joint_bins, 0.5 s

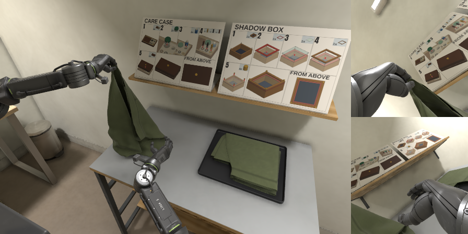R joints 41 42 -52 117 -23 -58 149, 611 -129 174, 78 61 -12, 62 -75 21, 48, tips 13 10 105, 18 70 105, 4 71 106, -10 72 102, -23 73 92. L joints 130 23 -106 82 49 -65 78, 676 92 452, 69 10 -72, -71 -10 -70, 0, tips 18 -45 99, 18 -54 106, 3 -46 104, -11 -44 102, -23 -46 92. Torso joints 617. Base. Camera 71 -469 782, 72 34 -60, 40 -91 -3

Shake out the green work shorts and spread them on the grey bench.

124 107 107 114 74 124 115 149 128 129 128 128 127 128 128 127 128 128 127 128 128 126 128 128 128 128 129 127 128 129 0 128 128 128 128 128 128 128 128 128 128 128 128 128 128 128 129 128 128 128
